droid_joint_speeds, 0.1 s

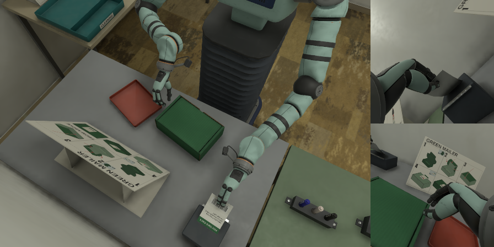R joints 27 35 -40 117 34 -85 101, 476 -110 142, 18 35 -92, 97 -21 11, 16, tips 13 25 104, 18 54 105, 3 55 105. L joints 37 22 -23 61 -53 -21 95, 703 237 141, 75 4 -66, -66 3 -75, 0, tips 13 -35 103, 18 -42 105, 3 -43 104. Torso joints 299. Base. Camera 892 225 983, -39 -24 -89, -51 86 -1

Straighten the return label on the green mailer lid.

[0.00, 0.00, 0.00, 0.00, 0.00, 0.01, 0.00, 0.79, 0.000, 0.000, 0.000, 0.000, 0.000, 0.000, 0.000, 0.000, 0.000, -0.60, 0.16, 0.00, 1.05, 0.33, -0.30, -0.30, 1.00, -0.001, -0.015, -0.009, 0.000, 0.000, 0.000, 0.000, 0.000, 0.000, 0.000, 0.000, 0.000, 0.00]
